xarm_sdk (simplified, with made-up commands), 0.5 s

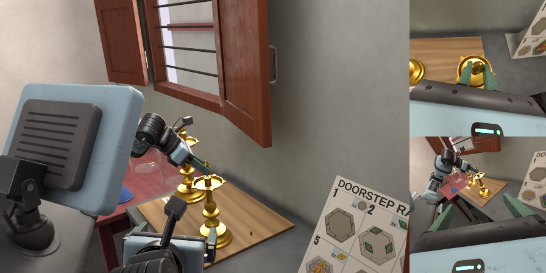R 405 -57 361, 20 94 -28, 96 -24 -11, 110. L 501 398 262, 69 5 -72, 7 -100 0, 25. Base. Camera 420 -587 718, 9 94 -34, 99 -12 -9
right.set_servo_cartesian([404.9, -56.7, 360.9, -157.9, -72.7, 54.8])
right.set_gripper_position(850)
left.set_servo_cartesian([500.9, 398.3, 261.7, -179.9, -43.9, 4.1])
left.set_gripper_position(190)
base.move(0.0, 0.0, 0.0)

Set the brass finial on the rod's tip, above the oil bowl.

right.set_servo_cartesian([404.8, -56.7, 360.9, -157.9, -72.7, 54.8])
left.set_servo_cartesian([501.3, 398.9, 254.8, -179.9, -43.9, 4.1])
left.set_gripper_position(93)
